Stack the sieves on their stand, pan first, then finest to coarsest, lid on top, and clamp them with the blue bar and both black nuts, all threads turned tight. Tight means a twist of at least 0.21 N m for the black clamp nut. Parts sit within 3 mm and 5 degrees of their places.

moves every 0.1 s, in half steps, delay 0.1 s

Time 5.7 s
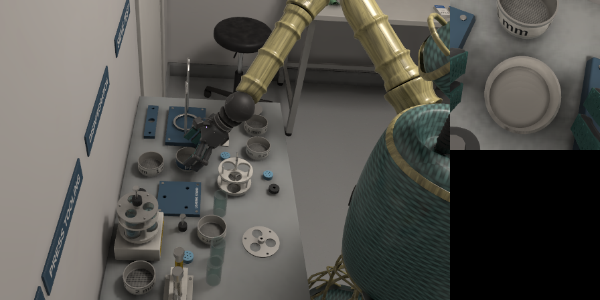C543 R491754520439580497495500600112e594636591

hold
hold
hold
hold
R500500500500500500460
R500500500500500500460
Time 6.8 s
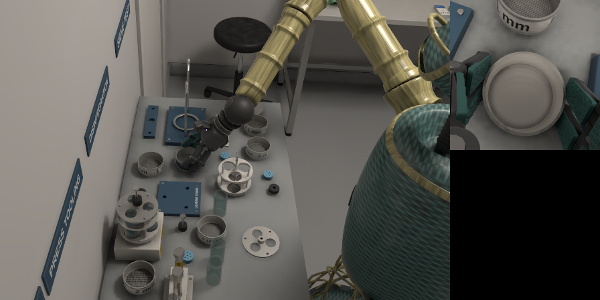C543 R491756520439579497495500600077e592638592

R500468500500500500490
R506452506
R515446517
R528446535500502500500
R540444551
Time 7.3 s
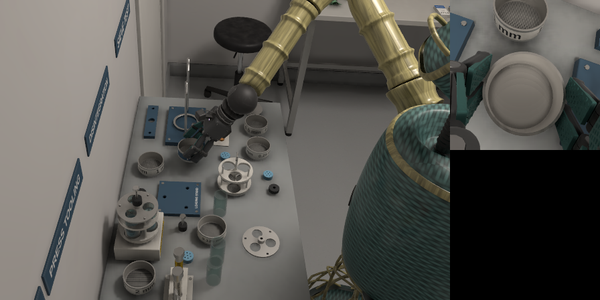C543 R495744524439579497495500600077e602629592

R544452558502502499500
R539462558
R536474564500504500500
R538478580
R540478590500502500500
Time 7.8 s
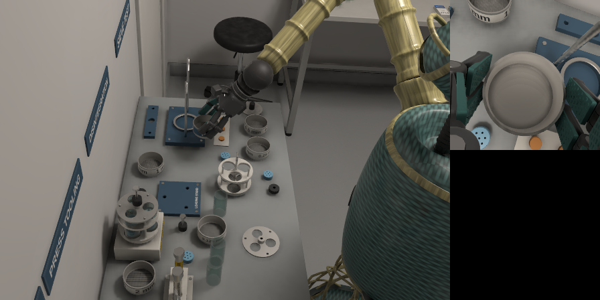C543 R506734542439579498497500600077e626625599

R537478590502502499500
R529482580502504499500
R520488568
R505496551
R488504526
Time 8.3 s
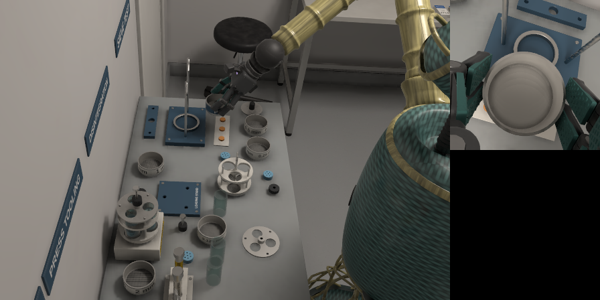C543 R513731562439579499499500600077e644627605

R484506508
hold
hold
hold
R500500500
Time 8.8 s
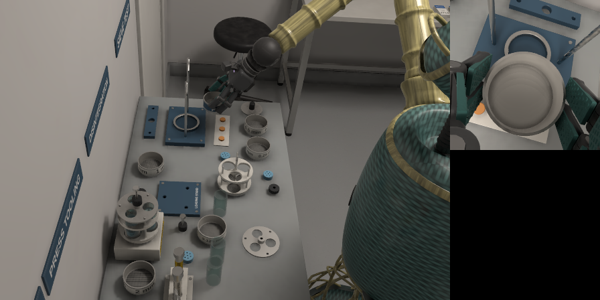C543 R511731563439579500499500600077e642627604

R488508500
R468520501
R450532502
R438538502
R437534500
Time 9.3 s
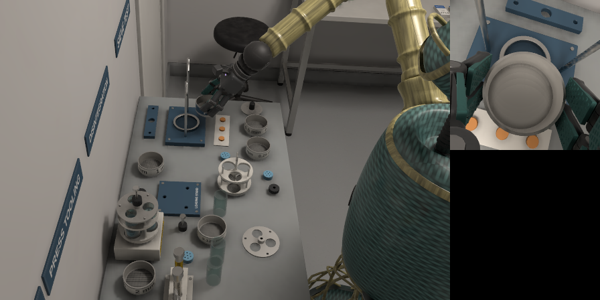C543 R501738564440580500499500600077e630629603

R441530498
R448524499
R455518499
R467512499
hold
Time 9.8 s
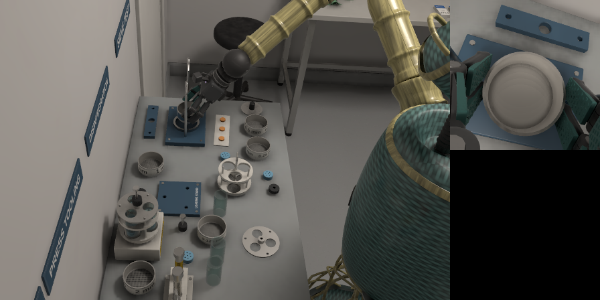C543 R488744564439580500499500600077e616632601

hold
R502498499
hold
R499506498
R501516497499500498500
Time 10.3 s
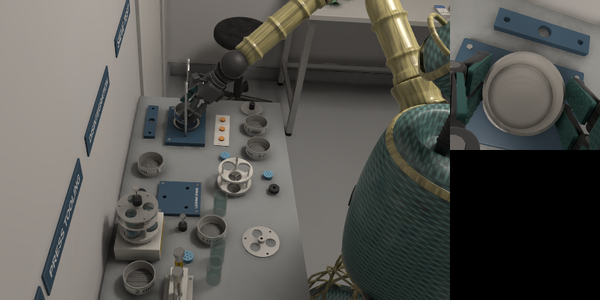C543 R487745564439579500499500600077e615633601

R503520498
R502518499
R500514500
R500512500
R500510500
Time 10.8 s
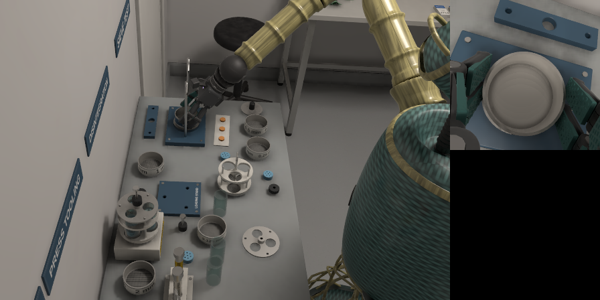C543 R487749564440580499499500600077e614635602

hold
R502502499
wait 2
R499502498500500500510
R499502498500500500506
hold
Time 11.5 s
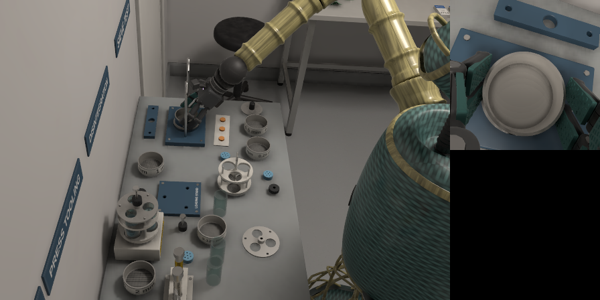C543 R487751564440580499499500600087e613636602

hold
R511490498
R528476500
R542462500500498500500
R550456498500496500500
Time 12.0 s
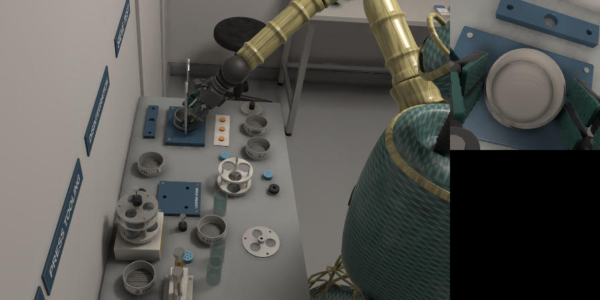C543 R491747564440580499499500600083e620633603

R550452479501490497500
R551448453502480496500
R547448427504472495517
R540450411504468495500
R529454401505466492500
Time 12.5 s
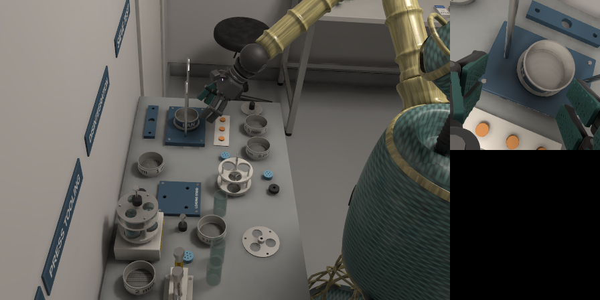C543 R504735555441581492485499599083e631625601

R522460396505462492500
R516464395503462493500
R511470398503462493500
R507474398503460493500
R501478397503460493500
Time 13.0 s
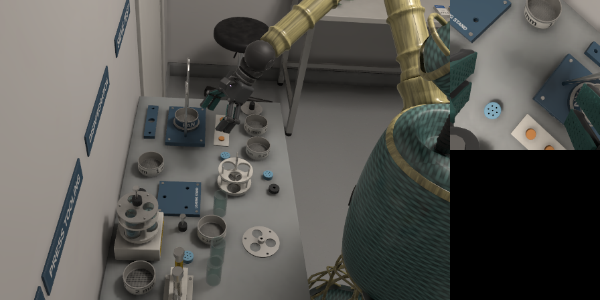C543 R510725528451584478454496589100e629623598

R499484398503462493500
R499488398503462493500
R498494396503462493500
R496500395504462495500
R496506393504462495500
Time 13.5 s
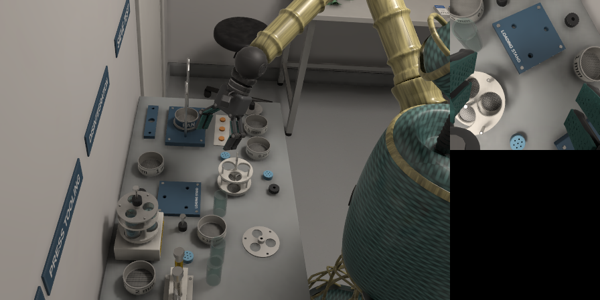C543 R510720501466588468426496567100e612626595

R499514393503462493500
R502528394503464493500e409522457
R504540397501464495500e407524451
R509552406501466495500e411530453
R511566421502470496500e419536458
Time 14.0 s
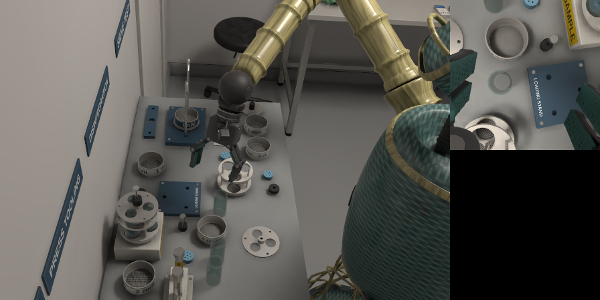C543 R510726472483591462407498537100e588631583

R509568445501478497500
R505556469500488500500
R502536487500496500500
R502516496
hold
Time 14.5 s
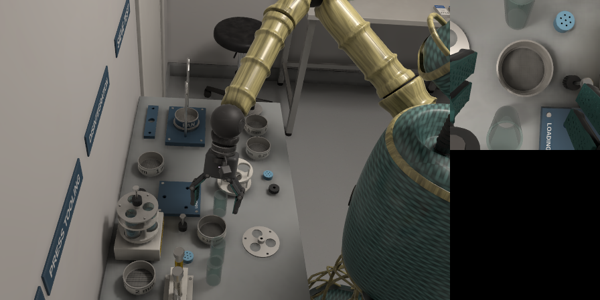C543 R512741459492592462402500521100e572639575

hold
hold
R499520491
R497542483
R496554481
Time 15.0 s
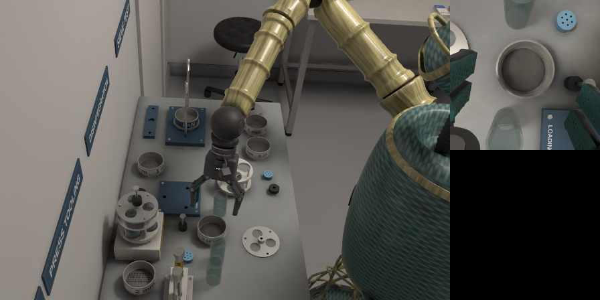C543 R511745458492592462402500521100e570640573

R496552486
R499548494
R501540497
R500522500e492502491
hold
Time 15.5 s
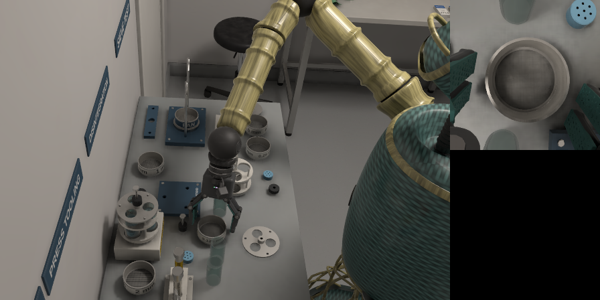C543 R511757456492592462402500521100e564644569

hold
hold
hold
R502500499500500500460
R502500499500500500460
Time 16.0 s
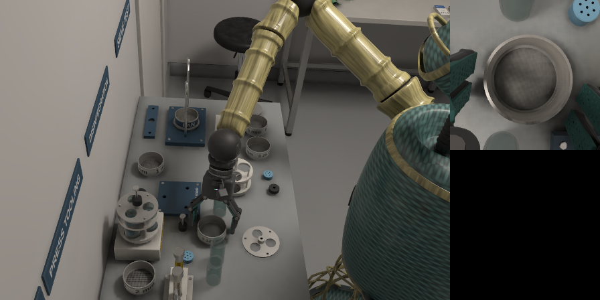C543 R511758456492592462402500521100e564644569

R500500500500500500460
R500498500500500500460
R500500500500500500490
R500500500500500500490
R500488500500500500490
R499466498
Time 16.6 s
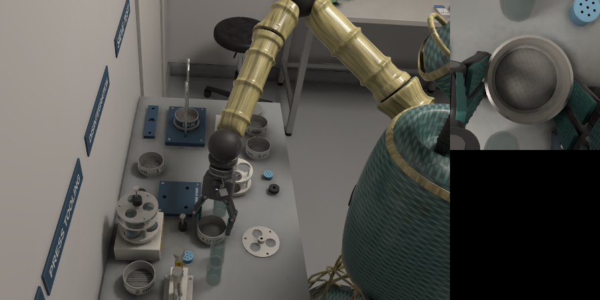C543 R511757456492592462402500521078e565644569

R495440499500504500500
R485422502500514500500
R477412512500520500500e539448500
R471410529500524500500
R475416552500528500500
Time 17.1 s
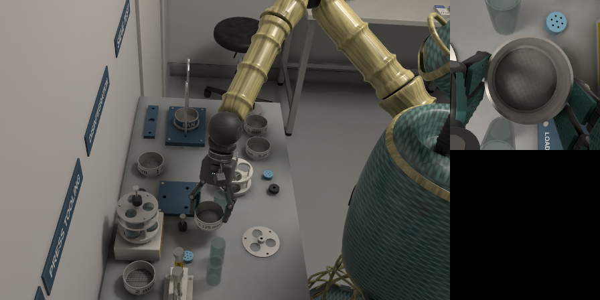C543 R508741457489592463404500529078e571636570

R481430574500530500500
R491448590500532500500
R498464597500532500500
R505476602502532499500e577470535
R507486605502534499500
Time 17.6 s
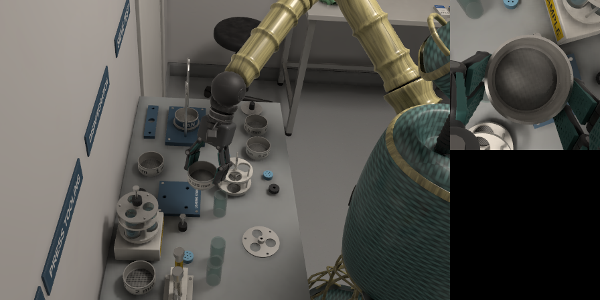C543 R504724480478592467418501557078e594625582

R512492605503536501500
R512498605503536501500
R513502607502536499500
R513508604502536499500
R512512605500536500500e562484514
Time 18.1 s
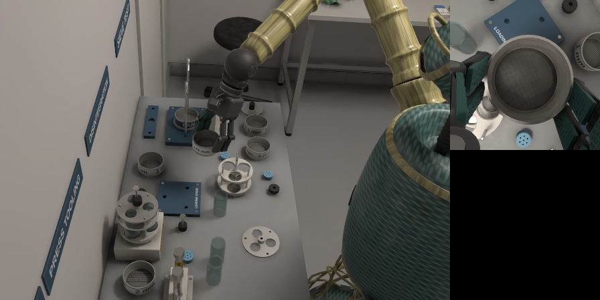C543 R507722506469592476439500579078e610621589

R513514607502536499500e558486512
R512518605502534499500e551490511
R509520604503532501500e544494511
R506522604503532501500e537496511
R503524603502532499500e527500510
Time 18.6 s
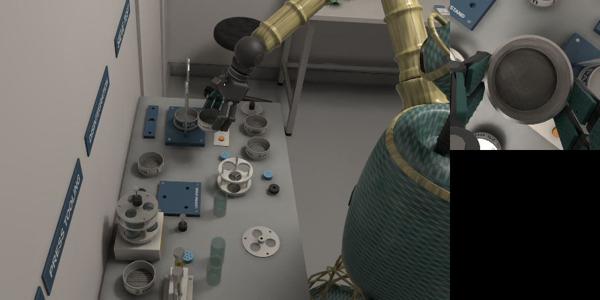C543 R510726535463592486467501594078e626619594

R494528599502530499500
R480532596502528499500
R465530577502524499500
R450526549503518501500
R441520522503512501500
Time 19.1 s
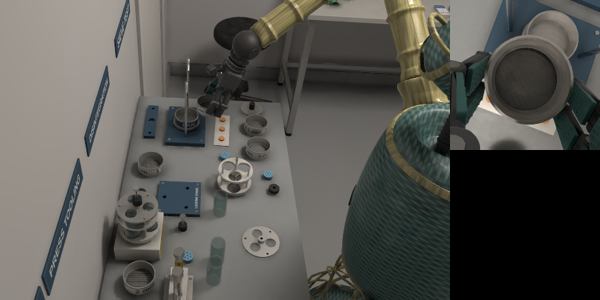C543 R505735562461592497495501600078e625622596

R439514504
R445512498
R452510498
R467506499
R485502498
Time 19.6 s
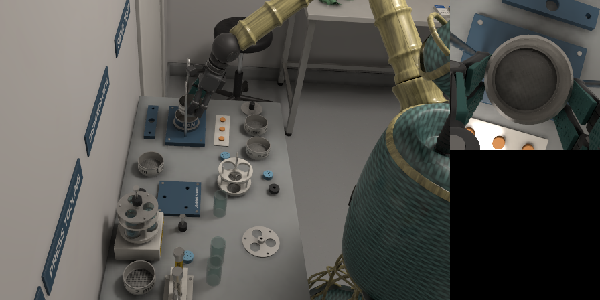C543 R491739564461592499499500600078e612625594

hold
hold
hold
R501510497
R502520499
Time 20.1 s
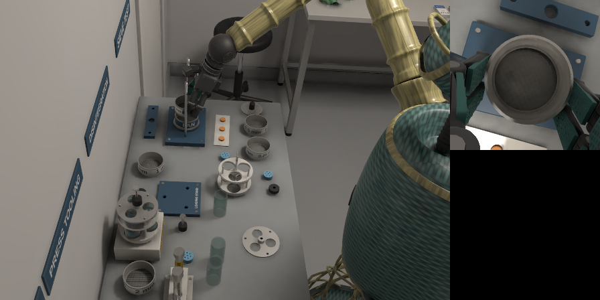C543 R490739564461592499499500600078e611625593

R500522500
R500518500
R502514499
R502514499
hold
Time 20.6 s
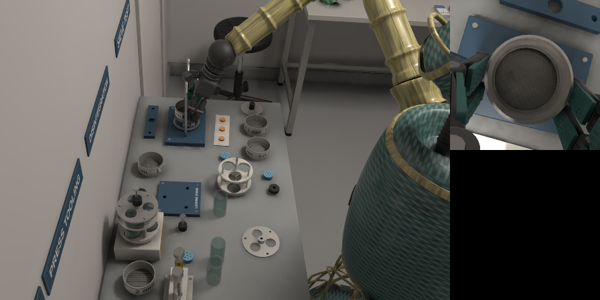C543 R490744564461592499499500600078e609626593

hold
hold
R499502498500500500510
R499502498500500500505
hold
R500498500
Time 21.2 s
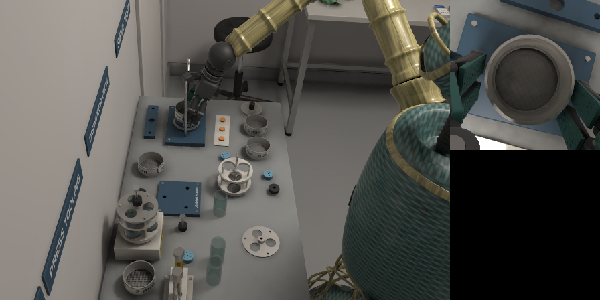C543 R490745564461592499499500600085e609626593

R503496501
R516484500e520486498
R534470498
R546458498500502500500
R547460497500506500500
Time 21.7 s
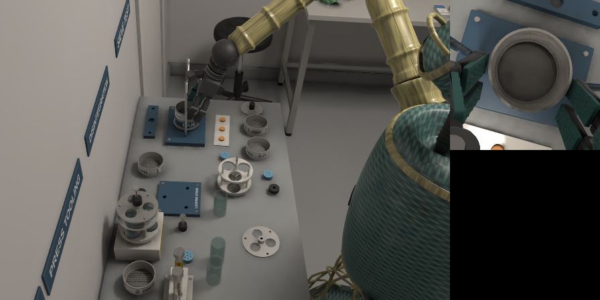C543 R494742564461592499499500600083e613624593

R548470490503516501500
R551478481505528504500
R552482471505534504500
R550486467505536504529
R546494472505534504500e492424397
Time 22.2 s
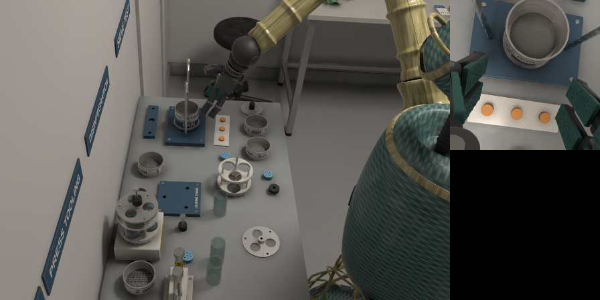C543 R509734559459590510521498598083e622604577

R542496473505532504500e488436402
R541496471504534502500e486446403
R541498471504534502500e485454404
R541500471505536504500e484462411
R541500471504536507500e485470420
